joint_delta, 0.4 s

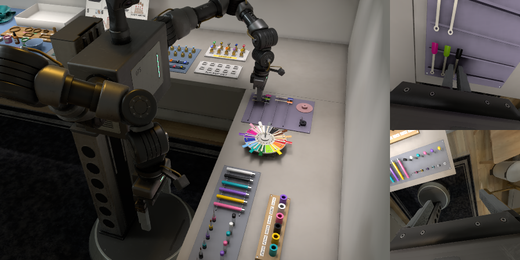R joints -8 136 5 124 -56 33 140, 369 -462 284, 0 0 -100, 0 -100 0, 110. L joints 104 62 -125 110 -66 -2 -42, 437 446 30, 0 0 -100, 3 -100 0, 10. Torso joints 675. Base. Camera 692 -995 1023, -29 72 -63, 94 34 -3

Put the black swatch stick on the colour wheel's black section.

L488497499497509493500501 B500500500
